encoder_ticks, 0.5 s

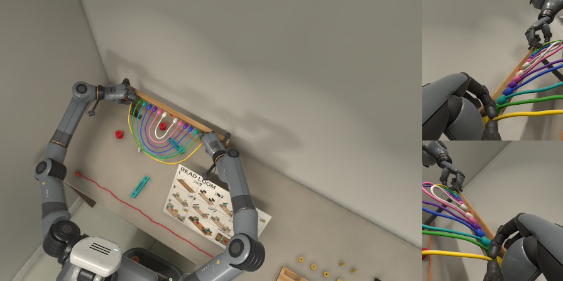R joints 125 59 -126 89 -132 -15 -108, 665 -33 268, 44 40 -80, 46 66 59, 0, tips 18 35 108, 24 50 108, 6 45 63, -14 43 57. L joints 50 61 -28 50 -43 67 99, 696 325 266, 42 -47 -78, -38 68 -62, 0, tips 17 -34 107, 24 -48 108, 6 -45 64, -14 -42 56. Torso joints 550. Base. Camera 93 -249 1465, 43 14 -89, 43 -90 7
3474,2716,609,3057,544,1873,822,0,18,35,108,24,50,108,6,45,63,-14,43,57,2619,2741,1732,2618,1554,2805,3170,0,17,-34,107,24,-48,108,6,-45,64,-14,-42,56,550,0,0,2048

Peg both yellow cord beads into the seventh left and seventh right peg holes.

3472,2716,609,3046,542,1874,820,0,19,52,99,23,39,100,6,45,63,-13,42,57,2660,2712,1710,2551,1549,2817,3152,0,19,-50,100,23,-37,99,6,-45,64,-13,-42,57,551,0,0,2048
